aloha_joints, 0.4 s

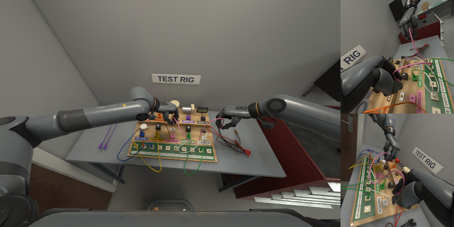R joints -4 97 -6 128 118 -40 -25, 445 -249 191, -9 21 -97, 64 76 11, 3, tips 17 38 123, 24 55 124, 6 58 125, -14 43 56. L joints 55 59 -65 123 71 -42 19, 488 -13 172, -11 -20 -97, -52 85 -12, 3, tips 17 -36 123, 24 -56 125, 6 -54 125, -14 -43 56. Torso joints 749. Base. Head 0 49. Camera 128 0 641, 66 0 -75, 0 -100 0
[0.957, 1.031, -1.143, 2.147, 1.235, -0.725, 0.333, 0.03, 0.017, -0.036, 0.123, 0.024, -0.056, 0.125, 0.006, -0.054, 0.125, -0.014, -0.043, 0.056, -0.062, 1.695, -0.100, 2.242, 2.058, -0.706, -0.429, 0.03, 0.017, 0.038, 0.123, 0.024, 0.055, 0.124, 0.006, 0.058, 0.125, -0.014, 0.043, 0.056, 0.749, 0.000, 0.000, 0.000, 0.000, 0.849]

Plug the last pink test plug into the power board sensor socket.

[0.806, 0.985, -1.198, 2.090, 1.027, -0.572, 0.317, 0.00, 0.019, -0.057, 0.114, 0.023, -0.044, 0.119, 0.006, -0.042, 0.118, -0.013, -0.042, 0.056, -0.062, 1.694, -0.100, 2.241, 2.058, -0.707, -0.430, 0.00, 0.018, 0.053, 0.118, 0.023, 0.048, 0.122, 0.006, 0.049, 0.121, -0.013, 0.043, 0.056, 0.749, 0.000, 0.000, 0.000, 0.000, 0.848]
